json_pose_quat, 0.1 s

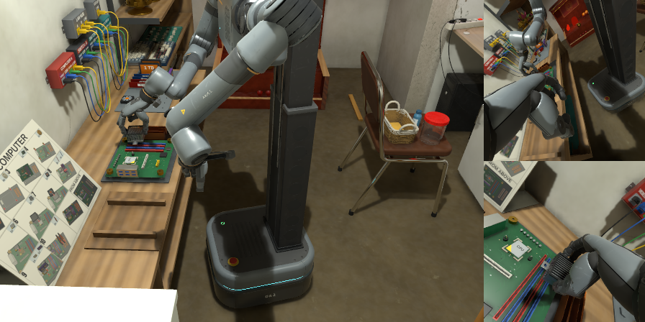R 460 -52 81, 2 -1 -100, 99 -17 2, 49, tips 16 14 123, 27 80 125, 6 80 124, -14 43 56. L 287 381 157, 0 0 -100, 1 100 0, 16, tips 17 -24 108, 26 -69 109, 6 -44 75, -13 -40 66. Base. Camera 366 1248 872, -18 -78 -60, -97 23 0
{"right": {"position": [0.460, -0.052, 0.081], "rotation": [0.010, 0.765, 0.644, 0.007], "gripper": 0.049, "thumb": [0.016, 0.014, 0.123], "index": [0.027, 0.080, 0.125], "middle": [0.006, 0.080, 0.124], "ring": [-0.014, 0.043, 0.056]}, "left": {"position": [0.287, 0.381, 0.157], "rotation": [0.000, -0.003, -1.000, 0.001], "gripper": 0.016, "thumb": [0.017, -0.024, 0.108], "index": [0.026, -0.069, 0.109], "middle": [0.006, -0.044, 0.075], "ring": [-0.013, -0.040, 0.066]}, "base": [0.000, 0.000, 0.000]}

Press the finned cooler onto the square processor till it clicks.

{"right": {"position": [0.472, -0.001, 0.082], "rotation": [0.010, 0.778, 0.628, 0.006], "gripper": 0.035, "thumb": [0.022, 0.060, 0.107], "index": [0.025, 0.054, 0.119], "middle": [0.006, 0.056, 0.117], "ring": [-0.013, 0.043, 0.056]}, "left": {"middle": [0.006, -0.044, 0.074]}}
